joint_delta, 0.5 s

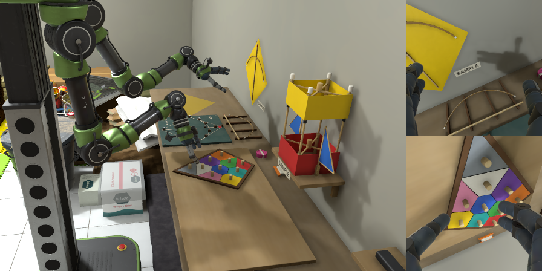R joints -26 -1 115 -33 -109 -57, 490 -81 136, 43 20 -88, 13 95 28, 64, tips 0 -41 145, 12 40 146, -12 40 147. L joints 30 22 90 60 -95 19, 707 376 284, 92 -17 -34, -30 -88 -36, 126, tips 0 75 145, 12 -74 147, -12 -74 147. Torso joints 665. Base. Camera 264 -1363 866, 17 88 -45, 98 -18 3

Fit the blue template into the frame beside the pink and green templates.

R469436552465514543501t500500500i500500500m500500500 L500501499499501500500 B500500500
